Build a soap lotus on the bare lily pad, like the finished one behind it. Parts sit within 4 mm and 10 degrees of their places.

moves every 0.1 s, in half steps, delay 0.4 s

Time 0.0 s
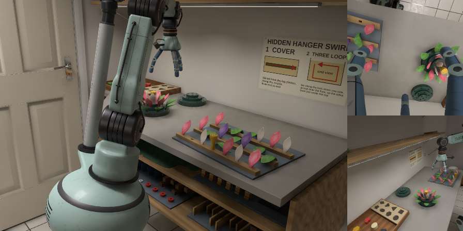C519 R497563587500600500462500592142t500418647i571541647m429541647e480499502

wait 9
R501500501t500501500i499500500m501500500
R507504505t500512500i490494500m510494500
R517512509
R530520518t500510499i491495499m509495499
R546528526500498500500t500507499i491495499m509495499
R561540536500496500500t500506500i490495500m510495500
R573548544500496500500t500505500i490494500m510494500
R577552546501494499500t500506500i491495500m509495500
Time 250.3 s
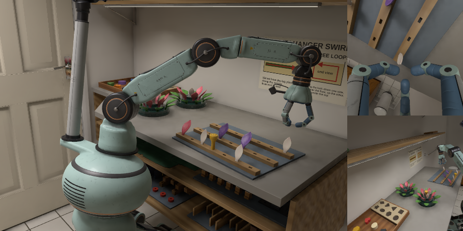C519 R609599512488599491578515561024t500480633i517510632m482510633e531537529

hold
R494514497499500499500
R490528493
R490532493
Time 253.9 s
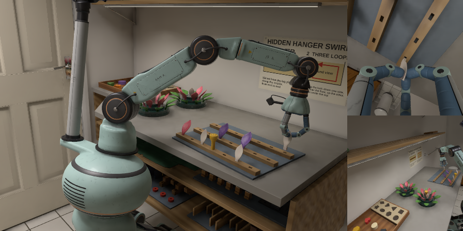C519 R607607508489599491578515561004t500489632i508506632m493506631e529534529

R466486542501490501500
R451484559503476503500t500505496i499496498
R440480574506460500500
R433478581507446502500
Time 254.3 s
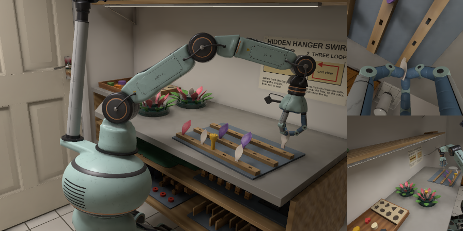C519 R605606510489599491577514562004t500489633i508505632m493505632e527532530

R433480578507438502500
R433482575507436502500
R430482578507436502500
R429482576507436502500
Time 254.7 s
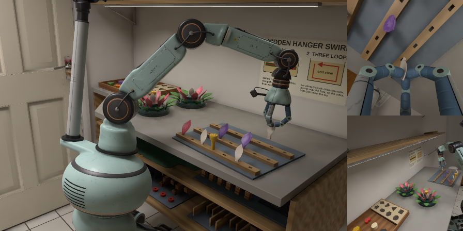C519 R592602527491599491557512582004t500489633i508505632m493505632e513518540

R427482578506438500500
R425484578506440500500
R423484579506440500500
R424484580504442499500
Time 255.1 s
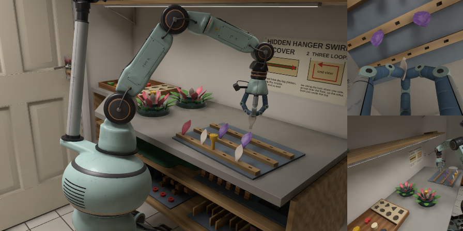C519 R577598544495600493511508599004t500489633i508505632m493505632e497508547

R423484582504444499500
R422484583503446500500
R423482585501448499500
R426482588503450497500
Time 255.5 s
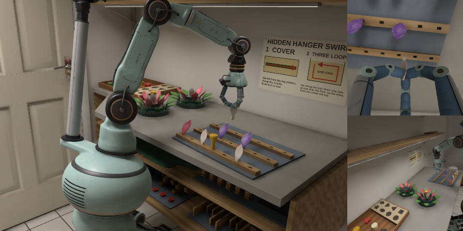C519 R562595559499600494471505596004t500489633i508505632m493505632e485503549

R425482590503452497500
R431480593500456497500
R435480598500458497500
R439478602501460499500
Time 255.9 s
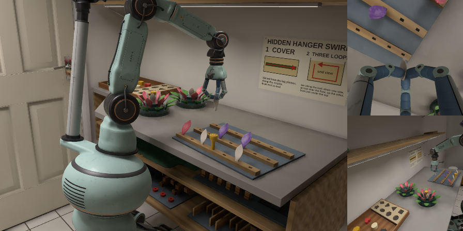C519 R546591578503600496436505576004t500489633i508505632m493505632e470498549

R446476607500462497500
R456474611502464496500t500506496i500496499m500496499
R464474615502468496500
R474474619502472496500
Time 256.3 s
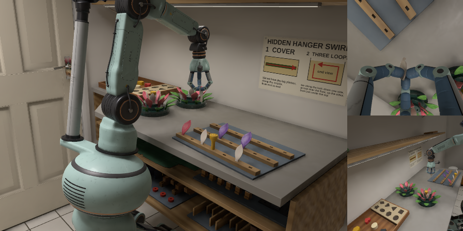C519 R531587598507600497414508550004t500489633i508505632m493505632e463497547

R484476621502474496500
R491480620500476494500
R495484619500480494500
R501496610502484496500
